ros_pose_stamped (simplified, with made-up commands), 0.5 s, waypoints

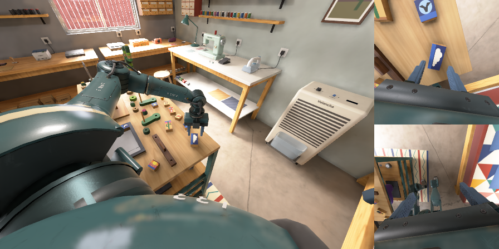R 356 -216 319, 0 0 -100, 0 -100 0, 110. L 461 300 75, -1 0 -100, 60 -80 0, 54. Base. Head 39 44. Camera 93 52 563, 56 46 -69, 64 -77 0
right_pose: {position: {x: 0.3561, y: -0.2160, z: 0.3189}, orientation: {x: 1.000, y: 0.000, z: 0.000, w: 0.000}}
right_gripper: {position: 0.1100}
left_pose: {position: {x: 0.4605, y: 0.2996, z: 0.0750}, orientation: {x: 0.949, y: 0.315, z: -0.004, w: 0.001}}
left_gripper: {position: 0.0536}
base: {forward: 0.0000, left: 0.0000, turn_left: 0.000}
head: {pan: 0.689, tilt: 0.766}

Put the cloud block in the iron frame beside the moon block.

right_pose: {position: {x: 0.3561, y: -0.2160, z: 0.3188}, orientation: {x: 1.000, y: 0.000, z: 0.000, w: 0.000}}
left_pose: {position: {x: 0.4624, y: 0.3057, z: 0.0227}, orientation: {x: 0.949, y: 0.314, z: -0.002, w: 0.005}}
